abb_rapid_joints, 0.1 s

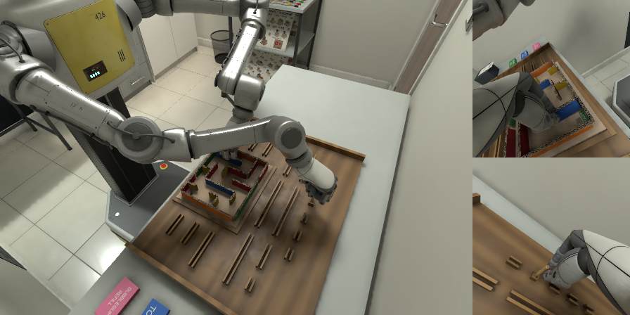R joints 67 7 -52 46 28 -64 52, 845 13 77, 0 0 -100, 100 1 0, 0, tips 17 42 134, 18 59 136, 7 47 80, -11 44 71. L joints 74 48 -87 112 91 -41 -13, 543 32 66, -8 5 -100, -3 100 5, 0, tips 17 -40 134, 18 -57 136, 7 -48 68, -11 -46 60. Torso joints 724. Base. Camera 865 -427 698, -35 55 -76, 86 50 -3
T_ROB_R: MoveAbsJ [67.4,6.5,-51.6,46.3,27.7,-63.8,51.9], vmax, fine, tool0;
T_ROB_R: g_MoveTo 0.0;
T_ROB_R: Set_thumb [17.1,42.0,134.4];
T_ROB_R: Set_index [18.0,59.0,135.7];
T_ROB_R: Set_middle [7.1,47.0,79.7];
T_ROB_R: Set_ring [-10.9,43.5,70.8];
T_ROB_L: MoveAbsJ [74.2,47.6,-86.6,111.9,90.6,-41.0,-13.2], vmax, fine, tool0;
T_ROB_L: g_MoveTo 0.0;
T_ROB_L: Set_thumb [16.9,-40.5,134.0];
T_ROB_L: Set_index [17.7,-56.9,135.9];
T_ROB_L: Set_middle [7.2,-48.3,67.8];
T_ROB_L: Set_ring [-11.0,-46.2,60.2];
Set_torso [723.9];
Set_base [0.0,0.0,0.0];

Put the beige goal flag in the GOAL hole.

T_ROB_R: MoveAbsJ [67.4,6.6,-51.6,46.4,27.7,-63.9,51.9], vmax, fine, tool0;
T_ROB_R: g_MoveTo 0.2;
T_ROB_R: Set_thumb [17.9,44.9,134.4];
T_ROB_R: Set_index [17.8,55.3,135.6];
T_ROB_R: Set_middle [7.0,47.3,79.7];
T_ROB_R: Set_ring [-10.9,43.8,70.2];
T_ROB_L: MoveAbsJ [74.0,47.2,-86.7,111.5,90.4,-40.9,-13.1], vmax, fine, tool0;
T_ROB_L: g_MoveTo 0.3;
T_ROB_L: Set_thumb [16.9,-53.5,129.0];
T_ROB_L: Set_index [19.8,-43.4,130.8];
T_ROB_L: Set_middle [7.2,-47.6,68.3];
T_ROB_L: Set_ring [-10.9,-45.5,60.8];
Set_base [-0.1,0.2,0.0];
